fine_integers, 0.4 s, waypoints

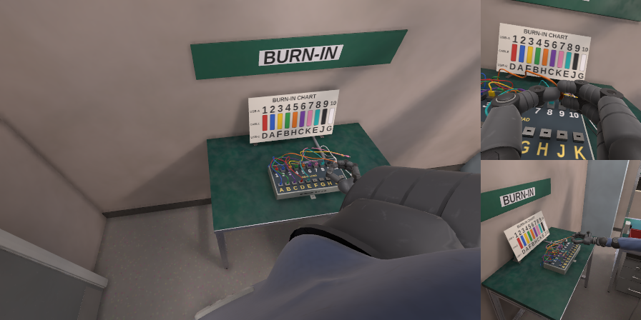R 380 -788 156, 90 -43 -10, -43 -90 8, 0, tips 0 -13 159, 15 3 159, -15 13 161. Base. Head -35 50. Camera 111 -52 955, 53 -36 -77, -57 -82 0
38016,-78836,15572,20615,-3886,18417,0,0,-1276,15924,1517,333,15907,-1517,1267,16074,0,0,0,-6096,8740

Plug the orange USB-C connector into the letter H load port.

37597,-76615,10012,20749,-4049,18937,0,0,-517,15480,1517,16,15745,-1517,464,15667,-5,-7,0,-6075,8730
